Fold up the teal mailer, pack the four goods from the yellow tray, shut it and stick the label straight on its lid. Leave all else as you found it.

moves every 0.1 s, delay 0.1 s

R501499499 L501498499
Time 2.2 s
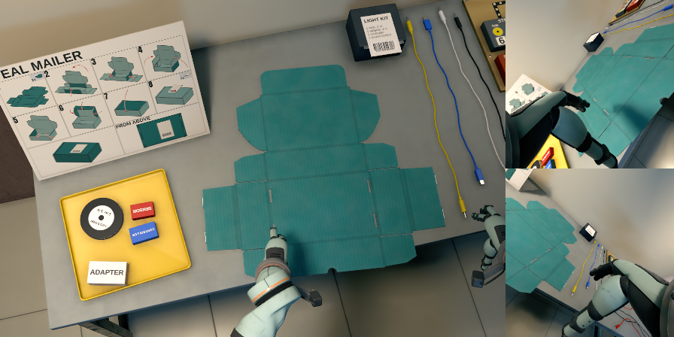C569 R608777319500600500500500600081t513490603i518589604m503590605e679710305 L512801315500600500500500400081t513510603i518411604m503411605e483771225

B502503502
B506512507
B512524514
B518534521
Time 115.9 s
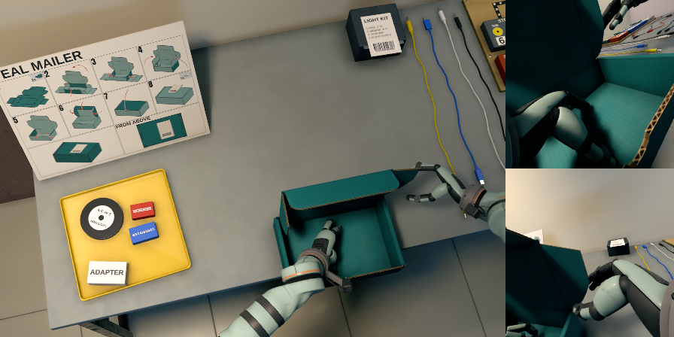C569 R583801355414550493492500600035t513515605i518563605m504563605e655789269 L546830327538592501490505401081t513511603i518411604m505410604e474786251

hold
Lm497500502
Lt498498500
R496499496500502500500 Lm496500502
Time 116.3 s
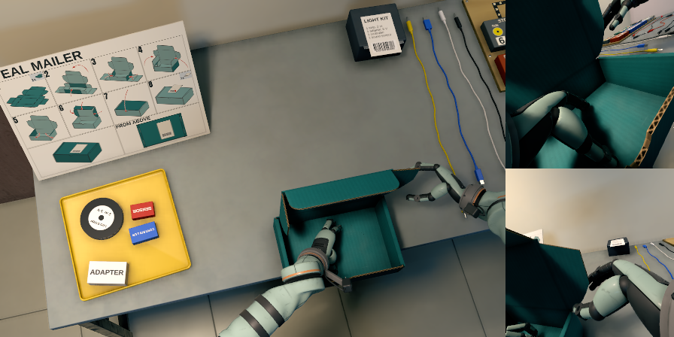C569 R583801355414550493492500600035t513515605i518563605m504563605e655789269 L546830328538593501490506401081t514512603i518411604m505410604e474786251

R491499490500504500500 Lt498498501m496500502
R492500483500507500500 Lt498497501
R497501477500510500500 Lm496500502
R498500475500513500500 Lt498497501
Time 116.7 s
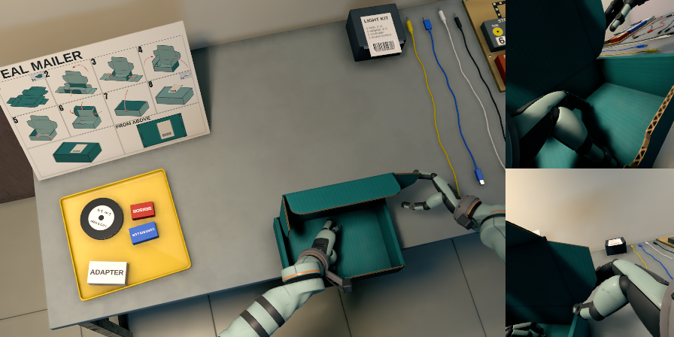C569 R580801349413550501501500600035t513515605i518563605m504564605e655792265 L546829327538592502490506401081t513512603i518411604m505411605e474786251

R496498477500516500500 Lt498496501m495500502
R492495479500518501500
R488493480500518501500m500497499
R483492483499518500500i500496499m500496499e448519468
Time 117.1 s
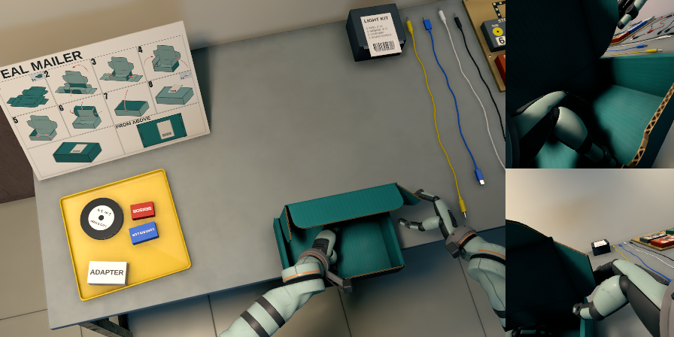C569 R578800340416549522526500597038t513515605i518566606m504566606e646802249 L546829327538593502490506401081t513512603i518411604m504410605e474786251

R480491488499518500500e448512477
R476491493500517500500i500495499m500497499e453506485 Lt498496500
R473493498500515500500i500495500e457502492
R472494503500512500500i501494500m500501500e464499502 Lt498495501
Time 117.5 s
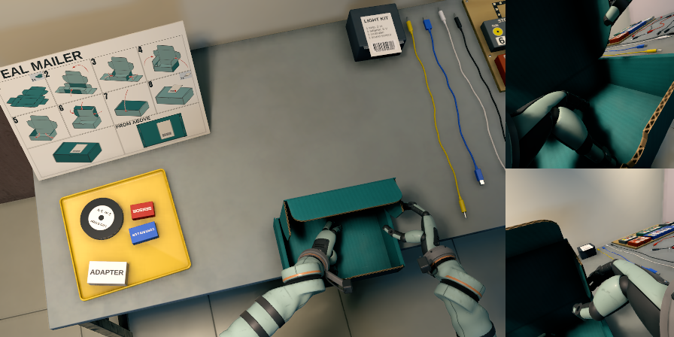C569 R570797336425549544550500586036t513515605i517566605m503562605e624808238 L546829327538593502489506401081t513511603i518411604m504410605e474786251

R471496508500509499500e473498511 Lt498494501
R473498514500506499500i501494499e483497519 Lt499494501m495501501
R477499519e491496526 Lt499493501
R482501523e499495530 Lm495502501
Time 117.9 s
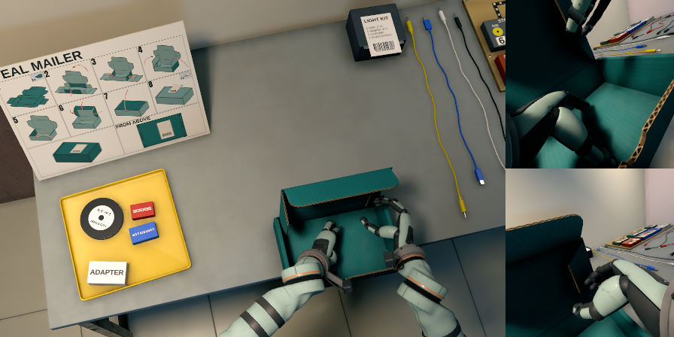C569 R559795340431550553561500579034t513515605i518561605m503563605e612807241 L546829327538592501489506401081t513510603i518411604m504409605e474786251

R486502524e503494531
R491502518i500501500e503495522 Lt498496500m495503501
R497501509i500502501e502498510
Ri500504501e501499502 L500511500m496503501
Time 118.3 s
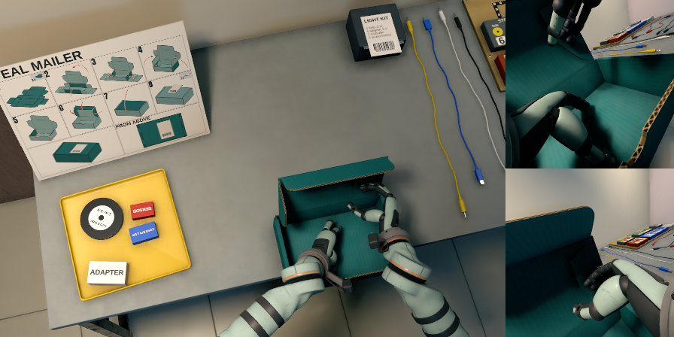C569 R554795348431550553561500579033t513515605i518558604m503563605e612805253 L546829327538592501489506401081t513509603i518411604m503409605e474786252

Ri500505501
Ri500505501 Lm496504501
Ri500506501 Lm496504502
Ri500506501
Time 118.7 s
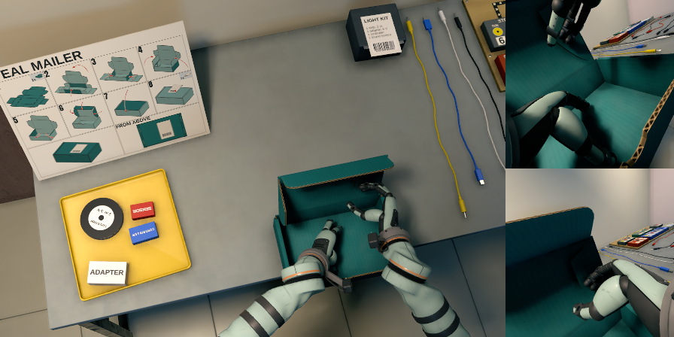C569 R554795348431550553561499579033t513515605i518559605m503563605e613805253 L546829327538592501489505401081t514508603i518411604m503409605e474786252

Ri500507501 Lt497498500
R505500494i500507501e509502498 Lm496505502
R510499483i500507501e522503495
R516499479500499500500e534502496 Lt496497501
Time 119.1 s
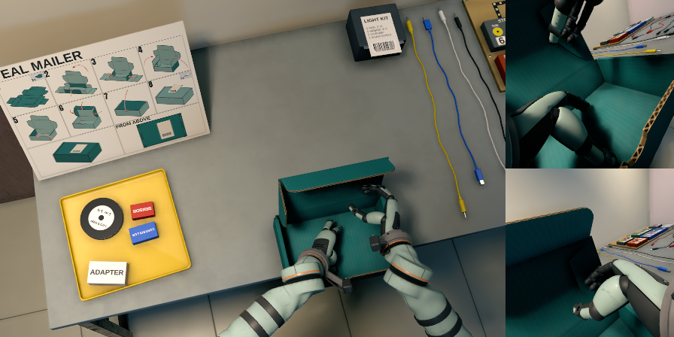C569 R555795345431550553561499579036t513515605i518564606m503563605e614805253 L546829327538592501489506401081t514508602i518411604m503409605e474786252

R521499481500497501500i500503500e541500497
R526501486499494500500i500501500e544498496 Lm496505502
R530500491499491500500 Lt496497500
R532498495500489500500i500498499
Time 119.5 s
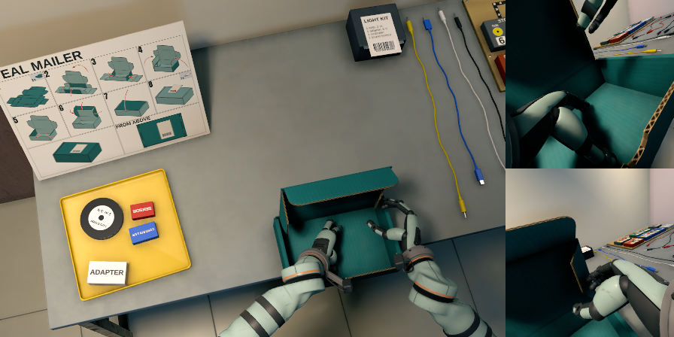C569 R565795337428550549556500583037t513515605i518567606m503563605e631805251 L546829327538592501489506401081t514509603i518411604m503410605e474786252

R532496497500488500500i500496499
R522496499499491500500
R509498501i500498500
Lt496497500
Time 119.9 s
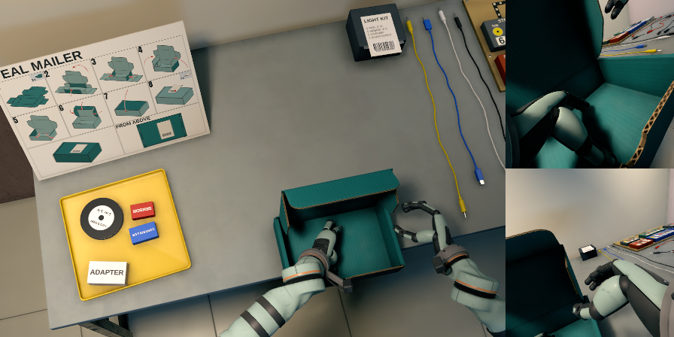C569 R576794335422550538543500590036t513515605i518564605m503563605e650800251 L546829327538593501489506401081t513508602i518411604m503410605e474786251

R499500502500500500500 Lm496506501
hold
hold
hold
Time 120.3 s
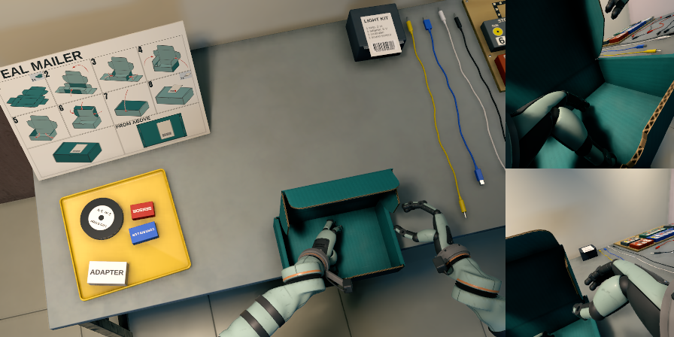C569 R576794335422550538543500590035t513515605i518563605m503563605e651799251 L546829327538592501489506401081t513509602i518411604m503410605e474786252

Lm497506502
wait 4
Lm497507502
hold
R502502499500499499500t500497500i500504500m500504500 Lt495497500
R514510493499495495500t500491500i500509500m500509500e526487497 Lm497507503
R524520486499490490500t500486500i500514500m500514500
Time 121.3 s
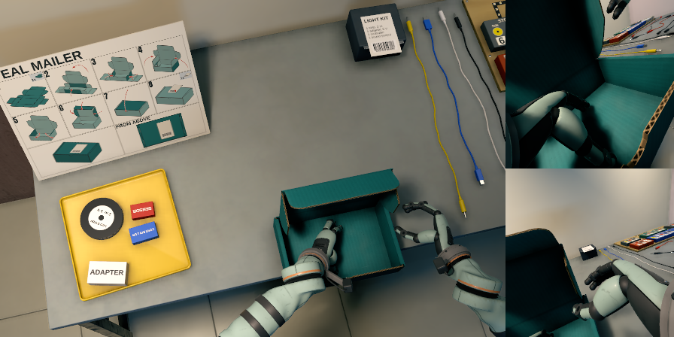C569 R577795334422551536542499591038t513514605i518565605m503565605e652799250 L546829327538592501489506401081t513509602i518411604m503410605e474786252

R522527481499488488500t500482500i500517500m500517500
R515531478498487488500t500482499i500515500m500518500
R510533476498487488500t500487498i500510499m500514500 Lm497507502
R507534475498487488500i500507499m500508500 L499509499
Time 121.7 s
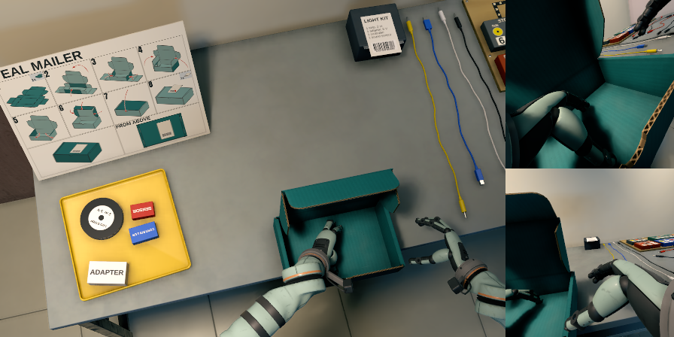C569 R586808324427565521524495597078t513494604i518585605m503585605e668790246 L546829327538593502490506401081t513509602i518411604m503410605e474786251

R506531472498488488500t500497499 L499502499
R505527469498488488500e516484496 L498495500498499501500m497508502
R500520463498487488500 L490493500503494503500
R494513460498487488500 L482492499509489506500t502503501m499503500
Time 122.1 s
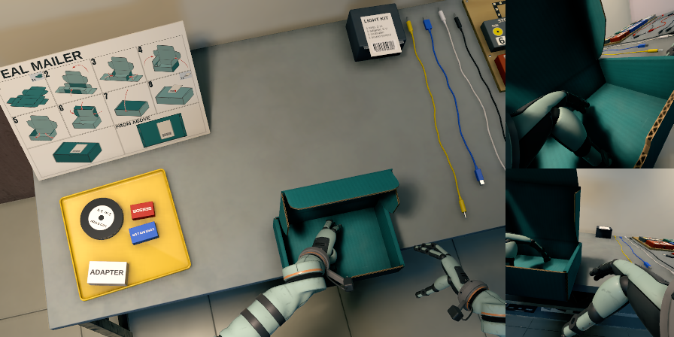C569 R589822311437578507505495600081t513489603i518589604m503590605e676783243 L545828328537593502491506401081t509506602i518411604m501415607e474786252

R487507465498489489500 L480491498511487507500t504504501m502496499
R478504474498490490500 L480492499512487508500t504504501m503494498
R466502485498489490500 L480494501512487508500
R461501495498489490500 L481495504511488507500m501497499e505510488
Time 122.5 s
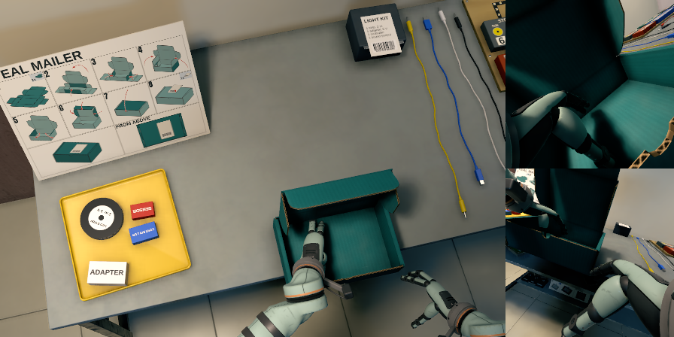C569 R582826297451587496487498599081t513489603i518589604m503590605e676783243 L536825328524594524509522403081t512510603i518411604m503413606e475791244

R472500508499493494500 L486497512506492504500e503502501
R487498520 L492498520e503495512
R494497524 L495498523e503491516
R495498525500500500500 L495498523e503490517
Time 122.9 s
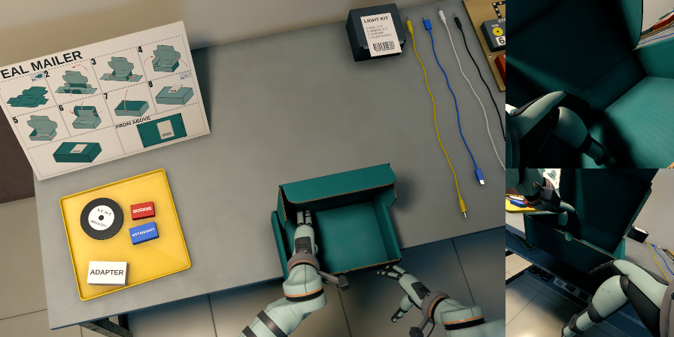C569 R572826302458590491479500598081t513489603i518589604m503590605e666789255 L530825336517593532517530406081t513510603i518411604m503411605e476793243

R495499525 L495498523e504490517
R495499525 L494499523501499500500e505490517
R495499525 L493499523
R495499524500499500500 L494498524
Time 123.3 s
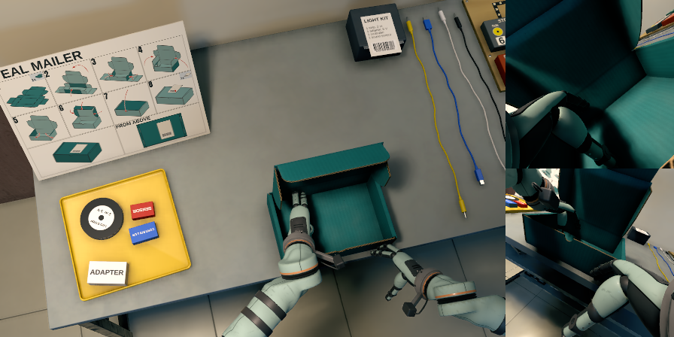C569 R570826314458590490478500598081t513489603i518589604m503590605e662787264 L528825346516593533517530406081t513510603i518411604m503411605e478788251

R494498524 L494498524
R495498523 L495498521
R496499517 L496498515
R498499508 L497498507
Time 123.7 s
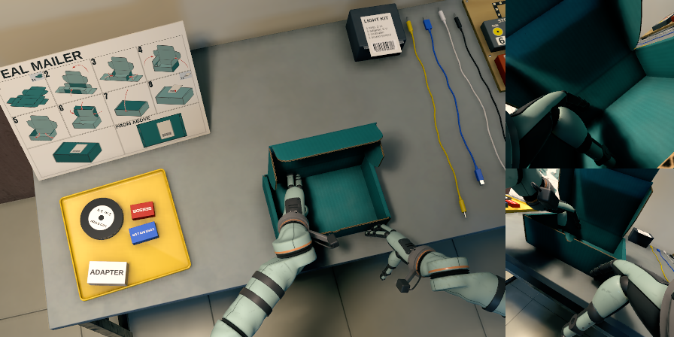C569 R568826325458590490478501597081t513489603i518589604m503589605e658785272 L526825357516593533517530406081t513510603i518411604m503411605e481783258

R500498496 L500498496
R502498488 L502499489
R502499490 L502499491
L501498496
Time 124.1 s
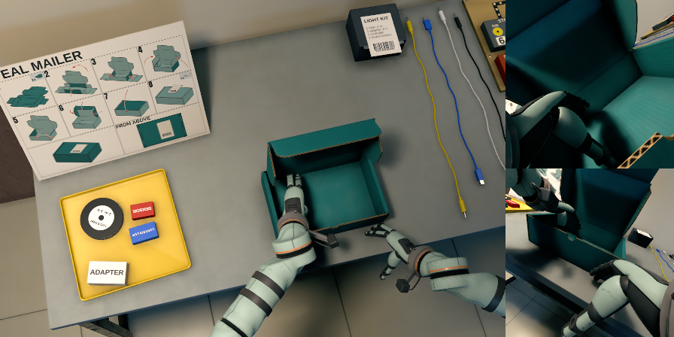C569 R568826323458590490478500597081t513489603i518589604m503590605e658786271 L526825355516593533517530406081t513510603i518411604m503411605e481784258

hold
hold
hold
hold
